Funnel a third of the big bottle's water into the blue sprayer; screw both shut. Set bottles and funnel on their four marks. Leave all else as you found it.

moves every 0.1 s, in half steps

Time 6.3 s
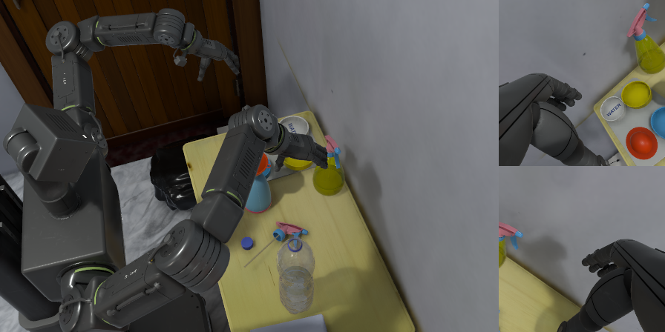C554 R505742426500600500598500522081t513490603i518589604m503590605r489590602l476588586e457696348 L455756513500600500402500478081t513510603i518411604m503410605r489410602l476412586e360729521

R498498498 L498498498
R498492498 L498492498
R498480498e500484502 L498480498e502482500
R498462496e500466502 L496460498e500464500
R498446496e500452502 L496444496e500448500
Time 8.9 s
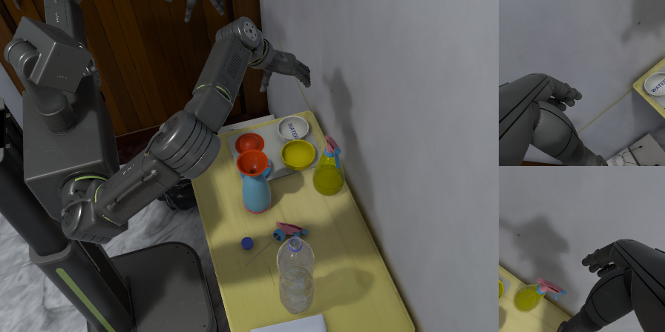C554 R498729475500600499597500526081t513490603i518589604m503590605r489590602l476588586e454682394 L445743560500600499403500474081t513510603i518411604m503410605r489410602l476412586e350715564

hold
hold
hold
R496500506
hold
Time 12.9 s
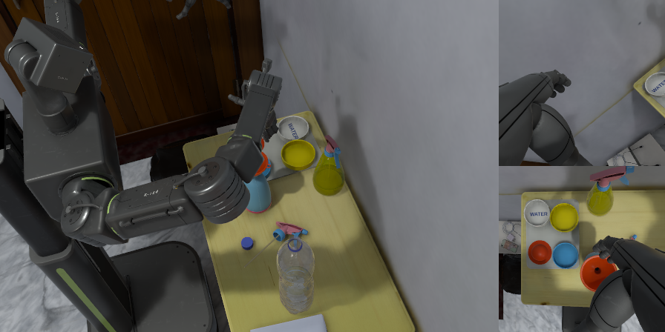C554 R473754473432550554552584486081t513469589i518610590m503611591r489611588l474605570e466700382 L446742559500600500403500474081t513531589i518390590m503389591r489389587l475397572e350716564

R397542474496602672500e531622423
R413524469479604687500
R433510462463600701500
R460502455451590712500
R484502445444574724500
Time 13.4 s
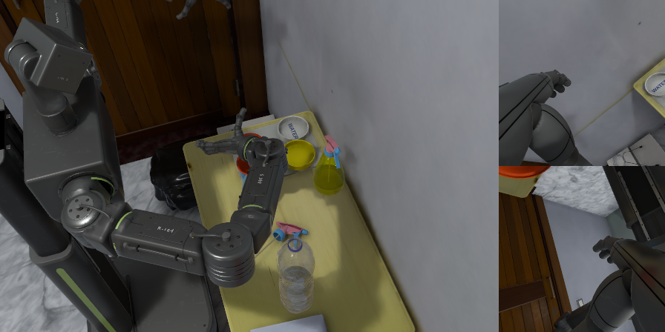C554 R459756468475487596414548484081t513469589i518610590m503611591r489611588l474605570e468726363 L446742559500600500403500474081t513531589i518390590m503389591r489389587l475396572e350716564

R506510436444560730500
R524520429448544734500
R537532421456532735500
R543546415468522731500e423572411
R543560409482516722500e417558415
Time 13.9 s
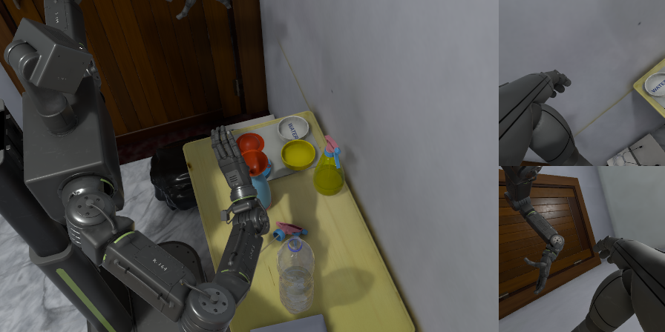C554 R466763453507517598469407518081t513469589i518610590m503611591r489611588l474605570e456746342 L446742559500600500403500474081t513531589i518390590m503389591r489389587l474396571e350716564

R539570407495516710500
R533576405505516694500
R525580409512518677500
R517578413519520655500
R509572422519522633500
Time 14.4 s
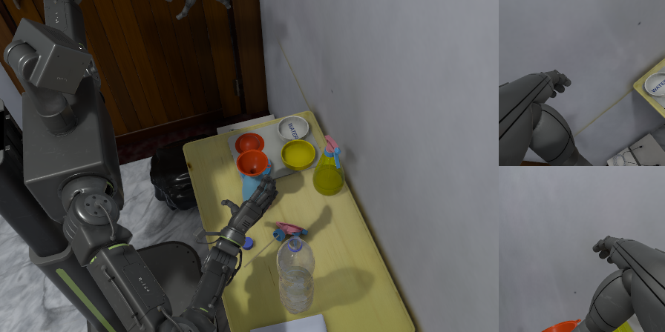C554 R472779433497510599587451508081t513469589i518610590m503611591r489611588l474605570e439751328 L446742559500600500403500474081t513531589i518390590m503389591r489389587l474396571e351716564

R502564432518522609500e449496466
R498552446515520585500
R495538460512516560500
R495522474507510536500
R496510488503504516500
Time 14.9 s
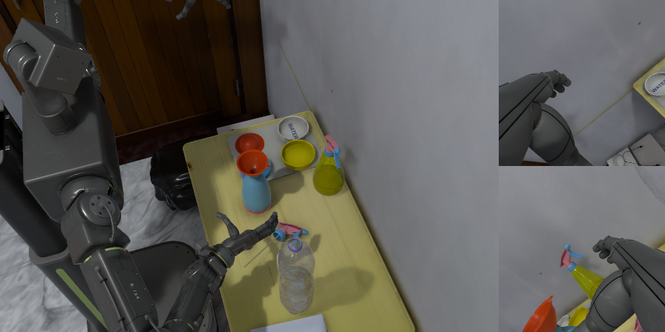C554 R472788424506500600600502494081t513469589i518610590m503611591r489611588l474605570e431750323 L446742559500600500403500474081t513531589i518390590m503389591r489389587l474395571e351716564

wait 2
R498500498500500500500
hold
R498500496t500503503i500497503m500497503r500496503l501497504
R496500488500504498500t500504504i500495504m500495504r500494505l502496505
R495504474498510496500t500504504i500495504m500495504l502496505
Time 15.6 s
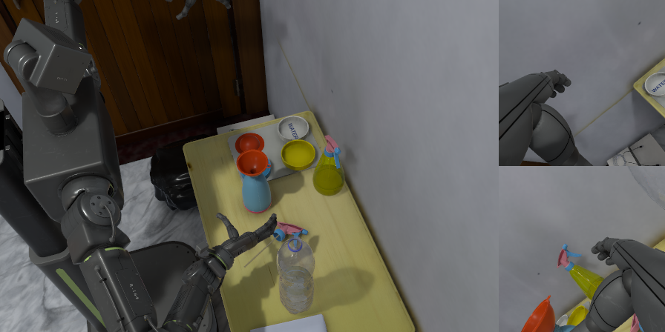C554 R471789422508499600600502492081t513472592i518607593m503607594r489607591l475602573e430749322 L446742559500600500403500474081t513531589i518390590m503389591r489389587l474395571e351716564

R492512452498518494500i500494504m500495504r500494504l502496505
R488520430498526492500t500502502i500495504m500495504r500496503l501497503
R485534407500536490500t500502501
R488546394502546486500t500502501
R494558390506550486500t500502501
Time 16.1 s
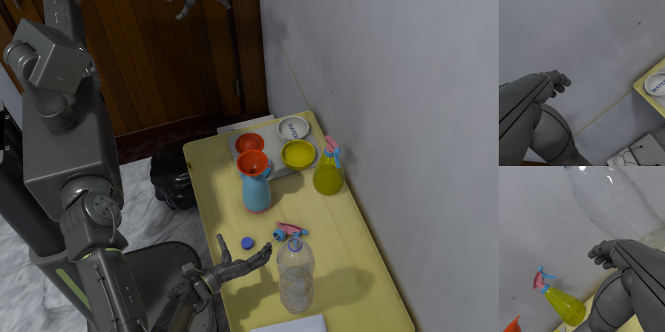C554 R470795405531499595595495469081t513475595i518601597m503602598r490602595l476599577e425748320 L446742559500600500403500474081t513531589i518390590m503389591r489389587l474395571e351716564

R502564394506550486500t500507504i500495502m500497501
R515568404508548490500t500502501i500500499m500500499e498552514
R527572415508544494500i500501499m500501499e480562511
R547574422506540502500i500503499m500502499e472560509
R561572424504536508500m500501500e472550507
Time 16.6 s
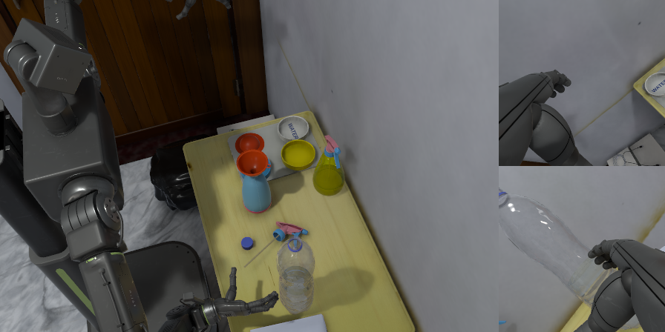C554 R476810385560492580580493440081t513478596i518601597m503602598r489602595l476599577e423758322 L446742559500600500403500474081t513531589i518390590m503389591r489389587l474395571e351716564

R568562436500528514500e478538507
R566548450497520516500e484524505
R553532466498512514500
R539520479498508510500
R520510489
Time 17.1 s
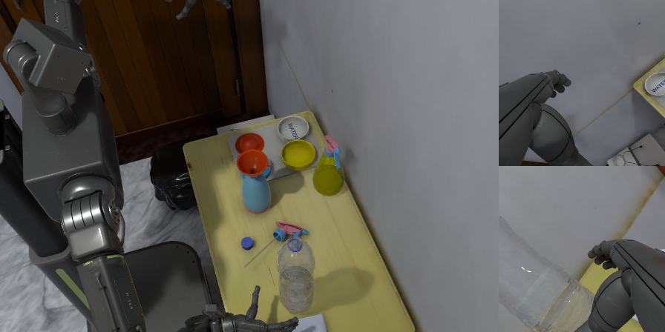C554 R488819375569499572572499431081t513478596i518601597m503602598r489602595l476599577e420763323 L446742559500600500403500474081t513531589i518390590m503389591r489389587l474395571e351716564

R508504496500502504500
R502500498
hold
hold
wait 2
R504498506t500502501i500497501m500499500r500498501l500498502 L500506492498500500500t500495505i500506505m500506505r500505505l502505505
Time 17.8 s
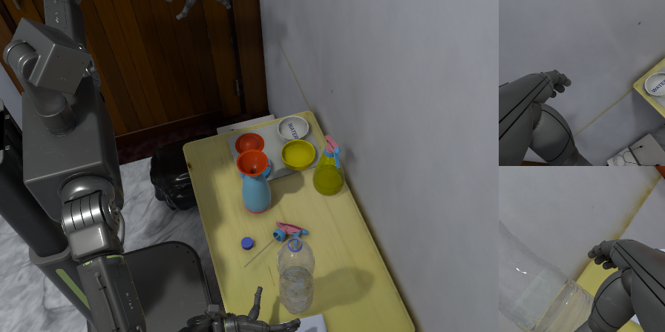C554 R489820375569500572572500431081t513478596i518601597m503602598r489602595l476599577e420763323 L446742559500600500403500474081t513531589i518390590m503389591r489389587l474395571e351716564

R512498514t500510505i500493503m500497501 L505514482492500498500t500490508i500511508m500511508r500510509
R523498527498500500500t500503502i500498501m500499500 L513532466484502495500t500492507i500502501m500502500r500506505l501503504
R533500537t500511504i500494502m500497501 L520548451476504493500t500486507i500507503m500504500r500505503l500501501
R539500543t501520506i500490504m500494502 L526564437470504493500t500502499i500503503m500503503r500503502l500502502
R540500545t501525506i500487504m500493502 L528574429466504491500t500503498i500502502m500503503
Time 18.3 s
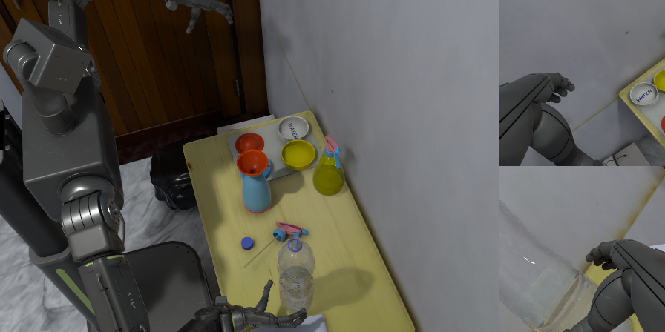C554 R495820381569500572572500431081t513490601i517593600m503598599r490601596l476597579e422767325 L449750551502599487403499476081t513519598i518399596m503397595r489398595l476401577e353722566

R537498541i500491503 L531580423462504491500t500504498i500502502m500502503
R533498537t499481493i500511496m500504499 L533584419460504491500t500499501m500502502
R525500527t498474490i500513495m500506499 L535592415456504490500t500494503i500504502m500502501
R517500519t499473489i500513494 L535598413454502488500t501478508i500513505m500508502
R508498508t500491496i500504498 L533600413452502488500t500497501i501500500m500501500
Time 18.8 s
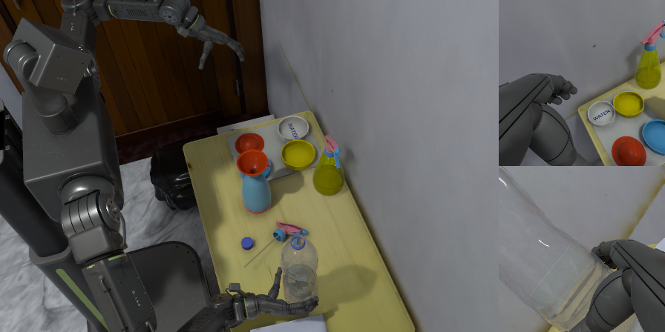C554 R502820388569500572572500431081t513477597i518600598m503599599r490601596l476597579e424772329 L456769532508591458402498479081t513517599i517404599m503401599r489400596l476403579e358738567

Rt500501500i500499500 L531596413454502488500t500488504i500504502m500504502e525614485
R498498500t500504502 L529594415456502490500t499511496i500493497m500496499e523624475
Rt500503501i500498501 L527596417456500490500e519622465
L527600417456498490500m500497499e516618455
L527604413454498488500e514618444
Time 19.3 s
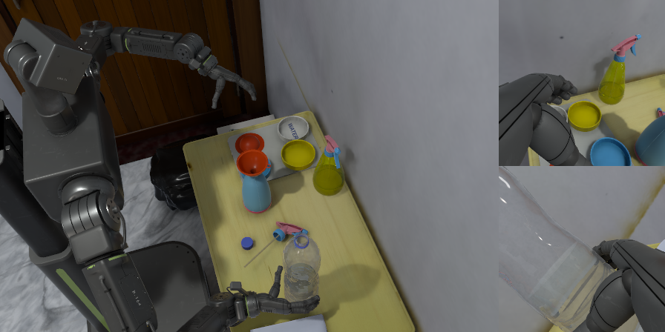C554 R502819389569500572572500431081t513479597i518599598m503600599r490601596l476597579e424772330 L463790513513570430402498480081t512519598i518402598m503400599r489400596l476403579e363763561

L525602413456498488500i500499500
L523600413456496488500
L521596413460496489500
L521594413460494489500
L519590419464494489500
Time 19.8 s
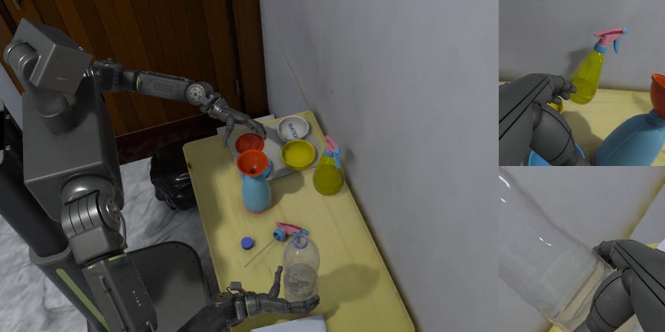C554 R502820389569501572572500431081t513479597i518599598m503600599r490601596l476597579e424772330 L469810493519543412402499479081t512521598i518401598m503400599r489400596l476403579e365787545

L515580424468494491500
L510560442476494493500
L505540460484496495500
L503520480
hold
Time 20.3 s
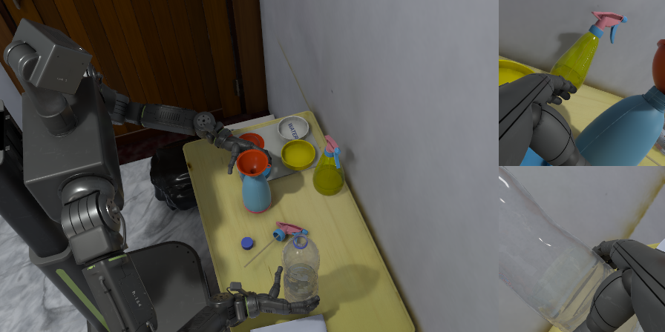C554 R502820389569500572572500431081t513479597i518599598m503600599r490601596l476597579e424772330 L471822481523526406403500476081t512521598i518401598m503400599r489400596l476403579e366800528

hold
hold
hold
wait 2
L498498502
R496498502
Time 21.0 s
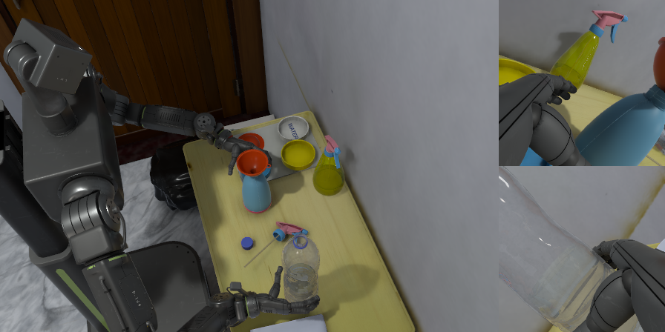C554 R502820389569500572572500431081t513479597i518599598m503600599r490601596l476597579e424772330 L471822481523526406403500476081t512521598i518401598m503400599r489400596l476403579e366800528

hold
L498498502
R498498500
hold
Rt500502501i500499501m500498502r500497502l500497502 Lt500498501i500502501m500502501r500502501l500501501
Rt500504503i500497503m500496503r500495503l500495504 L500500494t500494503i500504502
Ri500496503m500495503r500495503 L503504484t500498501i500502501
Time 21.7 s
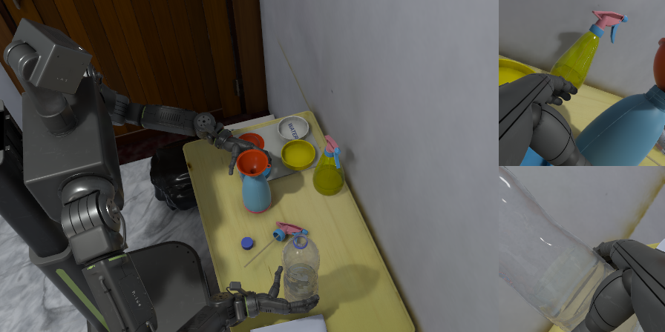C554 R502819389569500572572500431081t513481599i517598600m503597601r490597598l476593582e424772330 L471822480523526406403500476081t512518599i518403599m503402600r489401597l476404580e366800528

Rt500503502i500494503m500495503r500495503l500495504 L505508468t500494502i500503501m500501500
Rt500502501m500495503r500496503l500495503 L510512454t501486504i500507503m500504501
Rt500502501i500498501m500495503r500496503l500495503 L512514446t501500500i500501500m500500501
Rt500503502m500495502r500495502l500499501 L514514444t500494502i500504502m500502501
Rt500506503m500494501r500493501l500502499 L512514448t500509497i500495498m500498500
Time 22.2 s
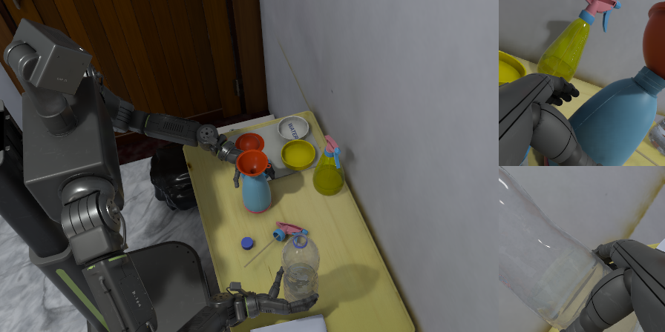C554 R502819388570500572572500430081t513485601i518595601m503591605r490591602l476589585e424772330 L474825470523526406403500476081t513511602i518407601m503404601r489401597l476404580e369802523

Rt500506503m500499500r500494500 L510512456
Rt500507503m500501500r500501500 L507508470
Rt500505502r500502500 L503504480
Rt500505502i500496502m500497501r500498501l500498501
Rt500516503i500491503m500493501l500497502
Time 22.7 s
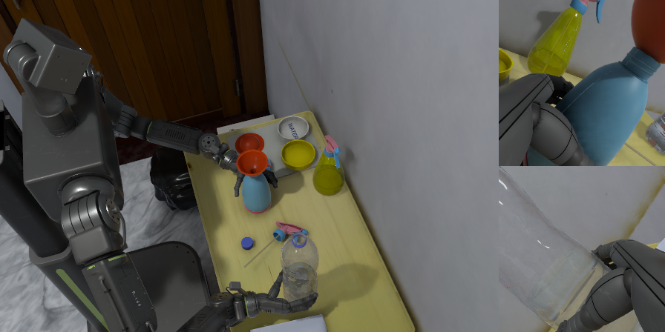C554 R502819389569500572572500431081t513491604i517593602m503590605r490590602l477589585e424772330 L475827464523526406403500476081t513518599i518403599m503402601r489401597l476404580e372804520

Rt500526503i500486504m500490501r500496501l500497502
Rt501529503i500487503r500496501
Rt500526502m500491500r500495501
Rt500523502m500491501l500499501
Rm500491501r500495501l500498501
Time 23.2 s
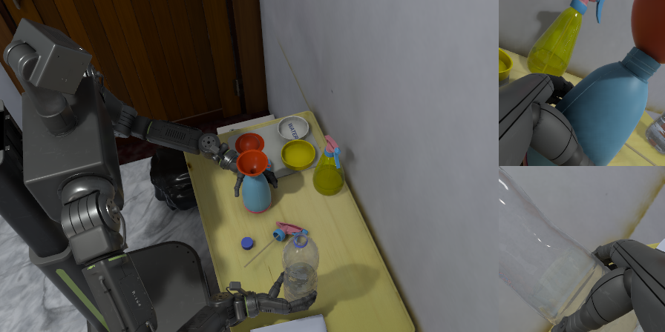C554 R502819389569500572572500431077t513498605i517588603m503587605r490587602l477587586e424772330 L475827464523526406403500476081t513518599i518403599m503402601r489401597l476404580e372804520

Rt499521501 Lt500497502i500502502m500503502r500502502l500502502
R500494500r500495501l500501500 Lt500495503i500505503m500505503r500505503l500504503
R500492500 Lm500505503r500505503
R498486500 Lt500494503i500508504m500506503r500506503l500507505
R498482500r501495501l500498501 Lt500494503m500505502r500505502l500506504
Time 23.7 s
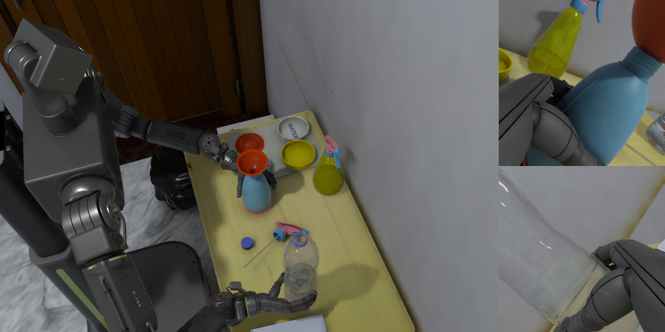C554 R502819389569501572572500431076t510499605i517587604m502587606r489587602l476587586e424771329 L475827464523526406403500476081t513512603i518409603m503409605r490408601l476410584e372804520

R498482502 Lt500494502i500505502m500505501r500505502
R498482502t504521502 Lt500495501i500505501m500505500r500504501l500503502
Lt500501500i500499500m500505500r500505500
R498488500 Lm500505500r500505500
Lt500504499m500506500r500505500l500503502
